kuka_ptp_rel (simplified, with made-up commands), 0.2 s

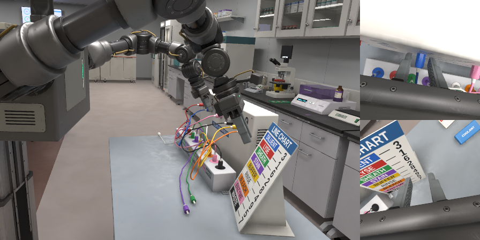R joints 121 14 -120 101 -70 -2 13, 614 -174 292, 44 -16 -88, -34 -94 0, 32. L joints 111 56 -119 92 -58 -8 -44, 630 476 223, 46 8 -88, 18 -98 1, 32. Torso joints 813. Base. Camera 373 -883 519, 8 96 -25, 100 -8 5

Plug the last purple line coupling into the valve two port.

L: PTP_REL {A1 0.11, A2 0.10, A3 0.02, A4 0.18, A5 -0.12, A6 -0.03, A7 0.06}
